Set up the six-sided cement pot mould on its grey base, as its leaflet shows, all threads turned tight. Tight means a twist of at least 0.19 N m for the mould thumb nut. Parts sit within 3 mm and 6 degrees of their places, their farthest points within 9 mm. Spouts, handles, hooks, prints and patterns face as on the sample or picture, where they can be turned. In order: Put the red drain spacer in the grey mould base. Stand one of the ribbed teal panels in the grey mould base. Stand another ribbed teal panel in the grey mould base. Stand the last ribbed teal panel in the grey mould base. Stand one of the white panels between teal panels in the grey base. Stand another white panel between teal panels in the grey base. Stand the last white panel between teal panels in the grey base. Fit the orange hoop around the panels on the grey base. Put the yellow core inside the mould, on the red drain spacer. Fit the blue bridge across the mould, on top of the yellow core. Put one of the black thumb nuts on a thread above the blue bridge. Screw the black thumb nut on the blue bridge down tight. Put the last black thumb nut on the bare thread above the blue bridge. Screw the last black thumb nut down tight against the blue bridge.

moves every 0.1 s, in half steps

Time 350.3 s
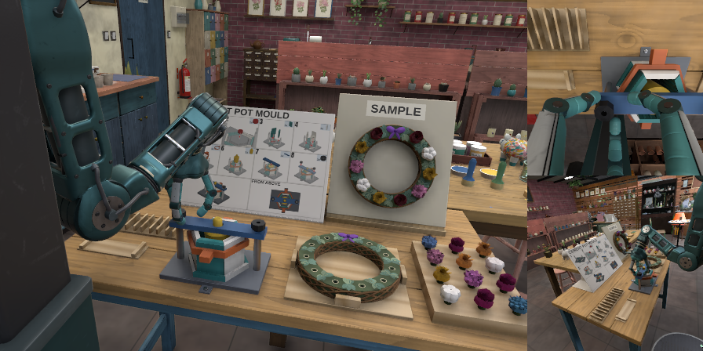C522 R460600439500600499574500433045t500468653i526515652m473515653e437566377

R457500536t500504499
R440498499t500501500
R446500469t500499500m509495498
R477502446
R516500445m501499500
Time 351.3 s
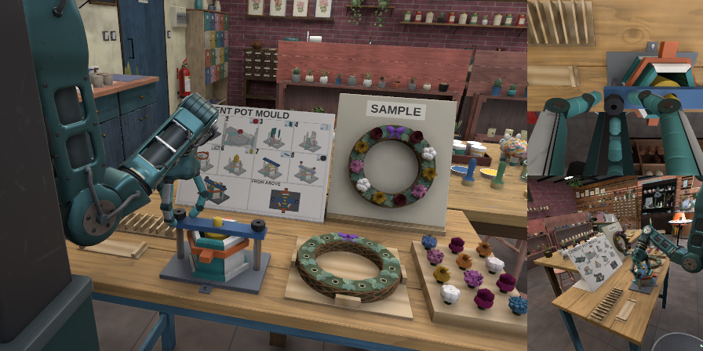C522 R456600435500600499575500433045t500468653i526515652m473515653e435567374

Rt500501500
hold
hold
R498498498
hold
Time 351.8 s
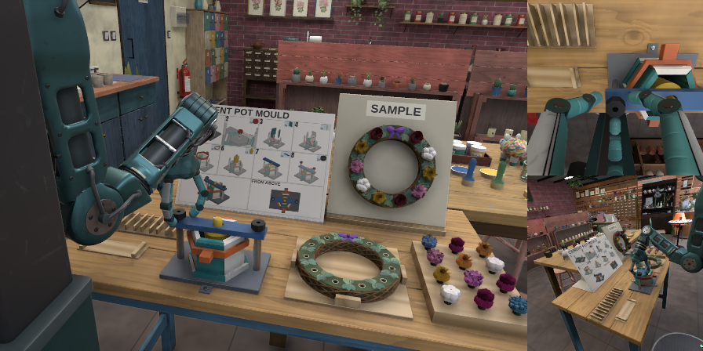C522 R455600436500600499574500433045t500469653i527515653m473515653e435567374

hold
hold
hold
R521500503500502500500
R536500512
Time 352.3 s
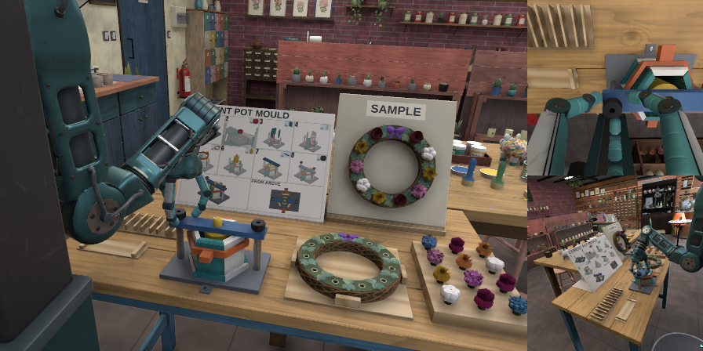C522 R458600437500600499574500433045t500469653i527515653m473515653e435567375

R515500529500504500500
R478500540
R450498516502504500500
R442498487m507496498
R465502455502504498500m509495498
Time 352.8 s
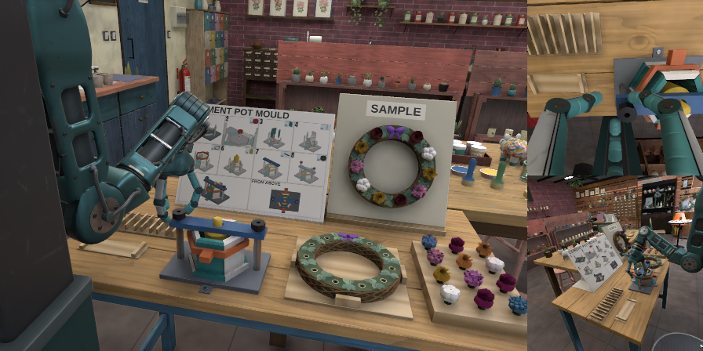C522 R452600440500600500572500431047t500469653i527515653m471517653e435567374

R501502440500504500500m502499499
R535502449i497498499
R556500475498504502500i492495498
R553500519500504500500
R538500551500504498500t500502499i499499499
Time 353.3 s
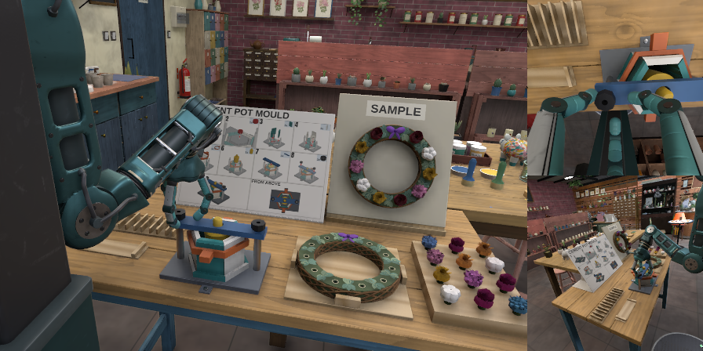C522 R459600434499600501570501429048t500463654i526515652m473515652e434567372

R506502562500504498500t500509498
R470500550500504498500i501501500
R444498515500504500500t500501499
R437498484502504500500t500499500m508495499
R461502456m509495498
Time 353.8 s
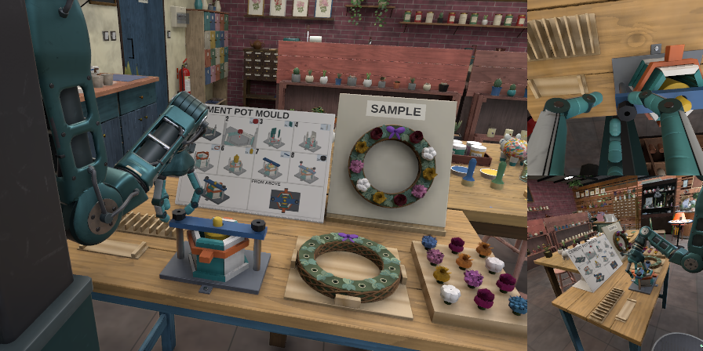C522 R451600439500600500568500426047t500469652i528516653m472516653e434567374

R499502443m503498499
R537502448i495497499m501500500
R557502473i491495498
R555498516i496498499
R538500551m499500500
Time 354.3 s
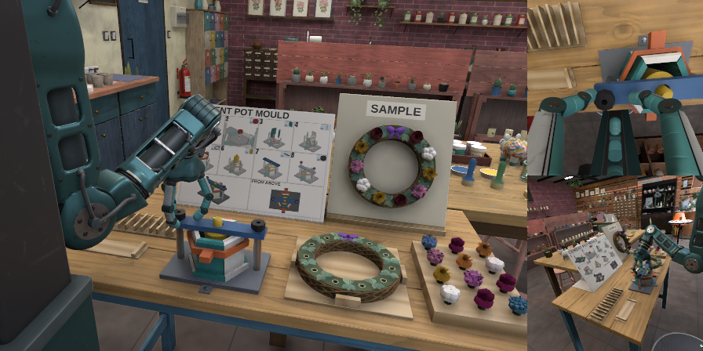C522 R459599434500600500568500427049t500462654i526515652m474515652e434567372

R506502562500498498500t500510498i501500500
R468502550500492500500
R444500515500488500500t500501500
R437498486502488500500m507496499
R460500458502488500500m509495498
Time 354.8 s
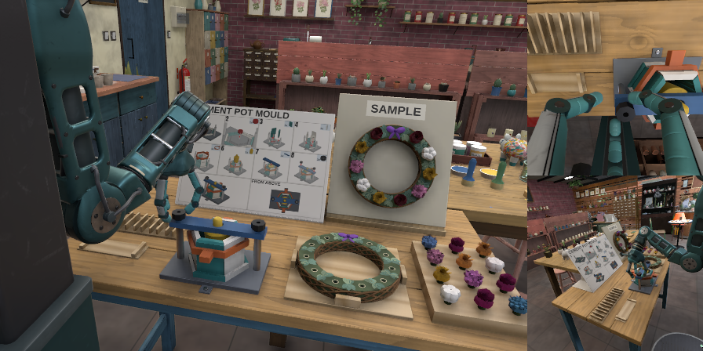C522 R451600439501600500574499432046t500470652i527516652m472516653e435567375

R497500441500488500500m503498499
R538502450498490502500i497498500m501500500
R554502469498490502500i492495499
R531498509500488500500
R494500536498488498500i498499500
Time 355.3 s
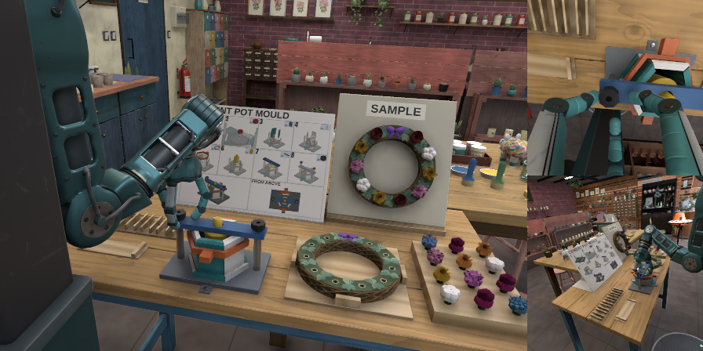C522 R457600432499600500580501440047t500466653i527515653m473515652e435567373

R486500538500494498500
hold
Ri501500500
R501500496
Rt500503500i497498500m502499500
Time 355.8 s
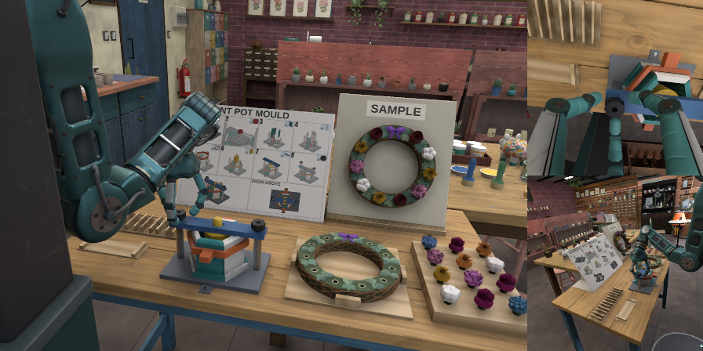C522 R456600437500600500582500442045t500469653i527515653m473515652e436567376

Rt500505500i495497500m504498500
Rt500505500m504498500
Rt500505500i495497500m504498500
Rt500505500i495497500m504498500
Rt500505500i495497500m504498500
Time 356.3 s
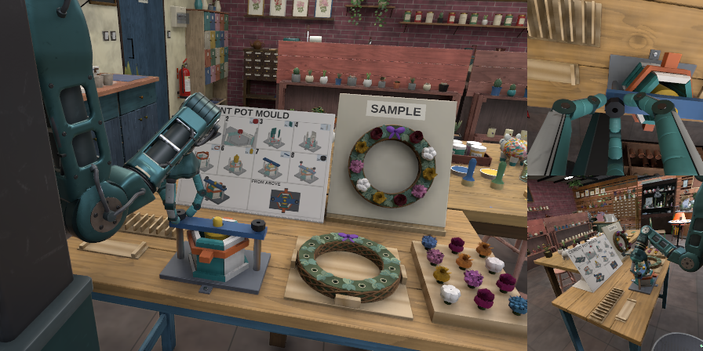C522 R456600437500600500582500442030t500477653i519511653m479512652e436567375

Rt500505500i495497500m504498500
Rt500501500i499499499m504498500
Rm504498500
Rt500512495i485491492m513492493
Rt500521490i474485485m523487486
Rt500522488i472484482m525485483
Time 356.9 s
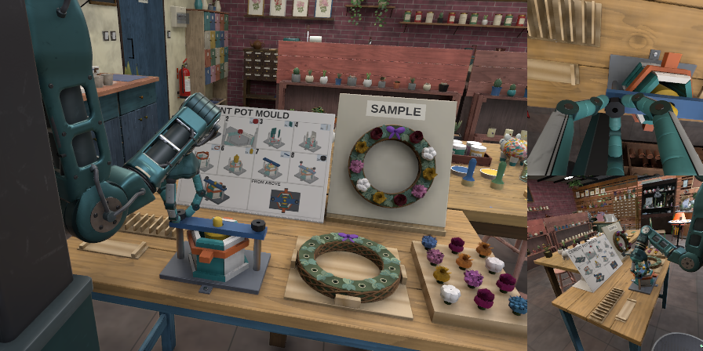C522 R456600437500600500582500442023t500481652i517510652m482510652e436567375

R500498498500502500500t500521489i473484483
R499498496500514500500i474485483
R501498496500526500500
R501498496500534500500t500523488i471483480m528484481
R501498496500536500500t500526485i468481476m531482477
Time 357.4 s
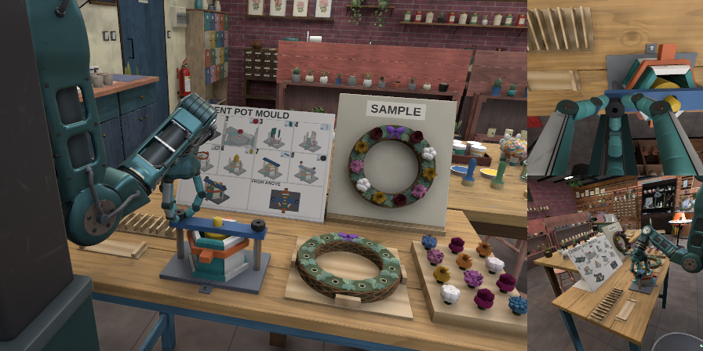C522 R456600437500600500570500428022t500481652i517510652m482510652e434567373

R499498496500536500500t500528483i465480473m534481474
R499498496500536500500
R499498496500536500500
R499498496500536500500
R499498496500538500500
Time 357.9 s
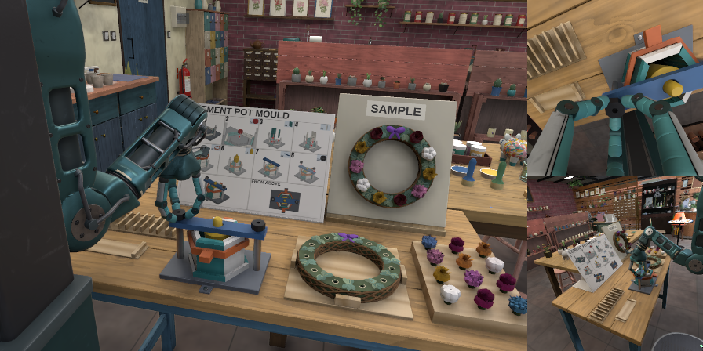C522 R456600437500600500545500411022t500481652i516510652m482510652e432567369

R499498496500536500500
R499498496500528500500
R499498496500520500500
R499498496500516500500
R499498496500516500500
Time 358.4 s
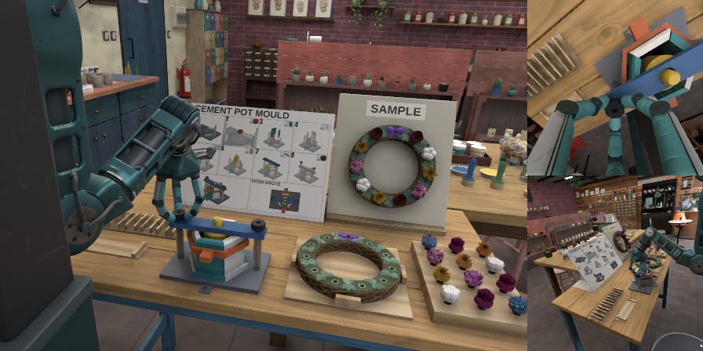C522 R456600437500600500528500404022t500481652i517510652m482510652e430567366

R499498496500516500500
R499498496500514500500
R497498497500514500500
R497498497500516500500
R497498497500516502500
